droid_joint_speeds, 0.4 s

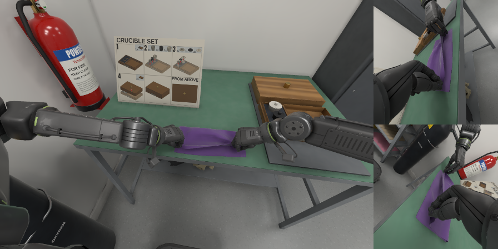R joints 92 57 -107 112 106 -37 -52, 478 -128 21, 25 6 -97, -2 100 5, 0, tips 13 33 105, 20 39 104, 7 43 107, -9 36 48, -19 34 44. L joints 98 54 -117 131 35 -40 49, 455 100 24, 26 0 -97, -61 78 -16, 0, tips 14 -37 105, 20 -44 105, 6 -46 107, -8 -36 48, -19 -35 44. Torso joints 603. Base. Camera 133 12 475, 69 11 -72, 15 -99 0

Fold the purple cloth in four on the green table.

[0.01, 0.00, -0.05, 0.01, -0.02, 0.04, 0.01, 1.00, 0.001, -0.018, 0.006, 0.006, 0.014, 0.005, 0.001, 0.017, 0.002, 0.000, 0.000, 0.003, 0.000, 0.000, 0.003, 0.00, -0.01, 0.01, 0.01, 0.00, -0.01, 0.01, 1.00, 0.000, 0.000, 0.000, 0.000, 0.000, 0.000, 0.000, 0.000, 0.000, 0.000, 0.000, 0.000, 0.000, 0.000, 0.000, 0.003, 0.000, 0.000, 0.000]
